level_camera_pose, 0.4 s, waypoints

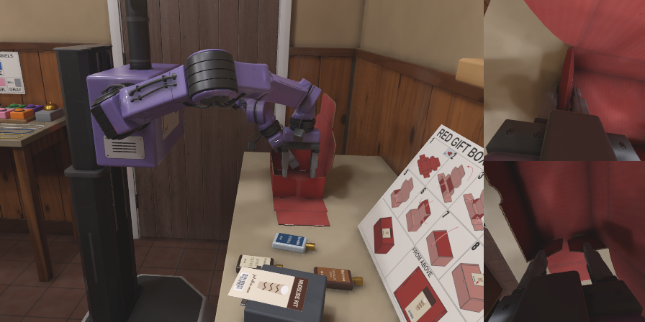R 163 383 974, 0 100 0, 100 0 -5, 66. L 180 432 1186, 59 81 -3, -4 -1 -100, 26. Base. Camera 1245, 1 34 94, 100 -2 0
R541596494500600500600500495066 L545608546559581497496499400026 B500500500

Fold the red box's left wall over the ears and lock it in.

R541598493500600500600500495066 L545610547559581498496500400017
